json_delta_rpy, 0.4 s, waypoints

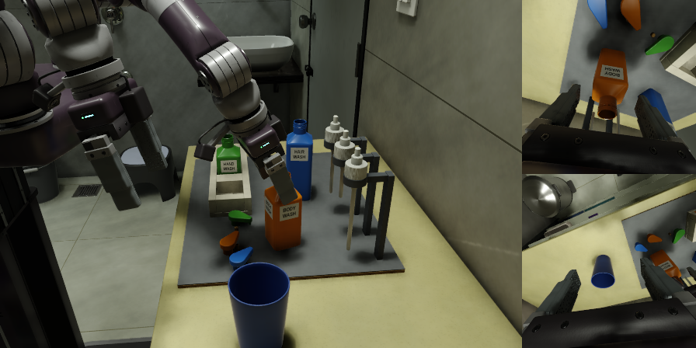R 295 -354 1162, 25 -5 -97, 18 98 -1, 94. L 490 -209 1065, 35 12 -93, -29 96 1, 86. Base. Camera 423 -841 1420, 5 88 -47, 100 -7 -2

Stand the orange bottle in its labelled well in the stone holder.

{"right": {"position": {"x": 0.3, "y": 0.0, "z": -0.2}}, "left": {"position": {"x": 19.2, "y": 5.4, "z": -47.2}, "rotation": {"roll": -0.1, "pitch": -0.3, "yaw": 0.1}}, "base": {"forward": 0.0, "left": -0.2, "turn_left": 0.0}}
